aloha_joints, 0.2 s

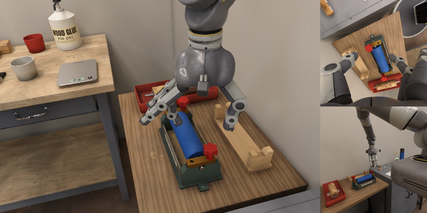R joints -36 54 -62 106 39 67 140, 585 -87 212, 1 0 -100, -87 50 -1, 88, tips 0 -57 176, 30 123 158, 0 55 178, -30 124 158. Torso joints 943. Base. Camera 389 -478 564, 21 79 -58, 95 -30 -7
[-0.625, 0.943, -1.078, 1.858, 0.688, 1.177, 2.436, 0.58, 0.000, -0.057, 0.176, 0.030, 0.123, 0.158, 0.000, 0.055, 0.178, -0.030, 0.124, 0.158, 0.943, 0.000, 0.000, 0.000]

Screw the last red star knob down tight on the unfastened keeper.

[-0.655, 0.900, -1.110, 1.895, 0.647, 1.191, 2.435, 0.59, 0.000, -0.058, 0.176, 0.030, 0.124, 0.157, 0.000, 0.055, 0.178, -0.030, 0.124, 0.157, 0.943, 0.000, 0.000, 0.000]
